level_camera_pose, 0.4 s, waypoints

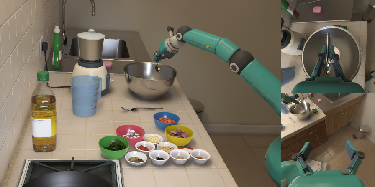R 768 388 1756, -77 52 37, 44 3 90, 96. L 116 510 1706, -41 67 62, 91 31 27, 6. Camera 696, 3 38 93, 100 -8 0
R692597689423552537544503590096 L529628677459567562591531527006

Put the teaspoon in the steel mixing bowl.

L526647681459567562591531527000
